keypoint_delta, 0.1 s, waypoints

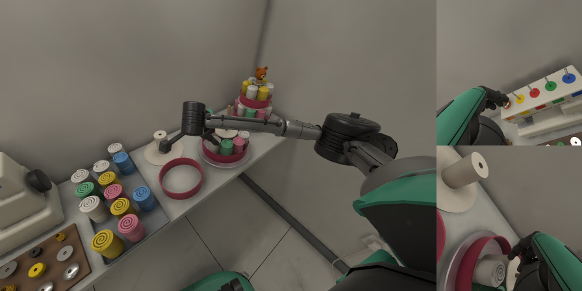R 0 391 424, 50 84 22, -41 0 91, 33, tips 15 14 124, 15 80 125, 6 44 73, -10 41 64, -22 39 58. L -502 173 18, 0 100 1, 81 1 -58, 96, tips 15 12 123, 21 -106 124, 4 -106 125, -13 -107 122, -28 -104 102. Base. Head -24 39. Camera 513, 4 72 70, 100 -5 0

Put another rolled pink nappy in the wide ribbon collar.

R480494473488508507470508508t500497500i500502500m500500500r500500502l500500500 L500499499500501501500501502 B500500500
